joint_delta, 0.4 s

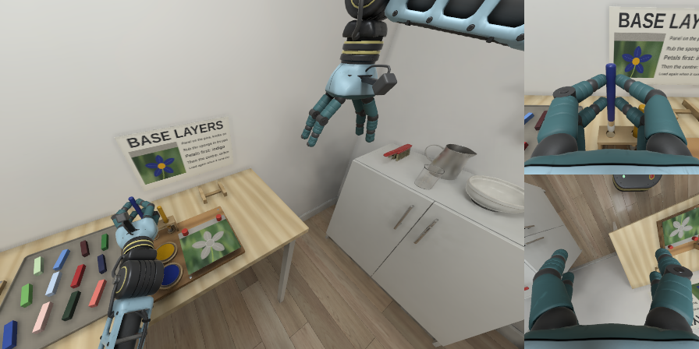R joints 151 33 -130 77 -44 102 121, 465 -232 387, 0 0 -100, 0 100 0, 112, tips 19 -66 131, 19 66 131, -19 66 131, -19 -66 131. L joints -9 5 -8 128 -49 -42 136, 538 291 162, 93 38 0, 38 -93 1, 8, tips 19 11 131, 19 -13 131, -19 -13 131, -19 12 131. Torso joints 633. Base. Camera 139 -14 547, 79 -12 -60, -16 -99 0

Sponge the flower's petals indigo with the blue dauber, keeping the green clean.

R501501500501500500500500 L467491491527476503506492t500489495i500519491m500517492r500484492 B500500500
